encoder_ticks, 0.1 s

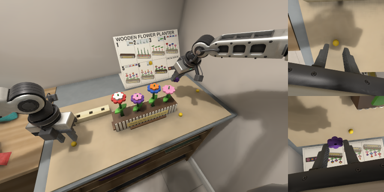R joints 108 54 -120 92 -91 49 23, 563 -287 947, 42 12 -90, -29 96 -1, 35. L joints 98 54 -114 120 85 -72 60, 371 211 885, 0 0 -100, -9 -100 0, 34. Torso joints 411. Base. Head -13 44. Camera 120 -18 1288, 70 -16 -69, -22 -98 0
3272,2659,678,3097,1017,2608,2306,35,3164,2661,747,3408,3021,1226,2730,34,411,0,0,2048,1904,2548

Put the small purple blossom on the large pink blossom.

3322,2740,715,3213,1085,2671,2130,25,3165,2661,747,3408,3020,1226,2730,34,411,0,0,2048,1903,2548
